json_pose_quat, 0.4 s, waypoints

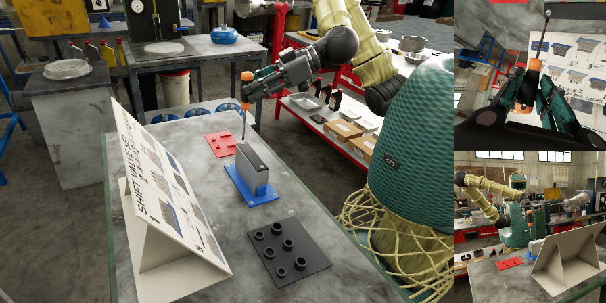R 643 -109 275, 86 -19 -47, 21 98 0, 32. Camera 876 511 554, -21 -78 -59, -97 26 1
{"arm": {"position": [0.643, -0.109, 0.275], "rotation": [0.514, 0.093, 0.851, -0.054], "gripper": 0.032}}

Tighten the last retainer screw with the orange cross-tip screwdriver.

{"arm": {"position": [0.643, -0.109, 0.262], "rotation": [0.513, 0.106, 0.850, -0.062], "gripper": 0.000}}
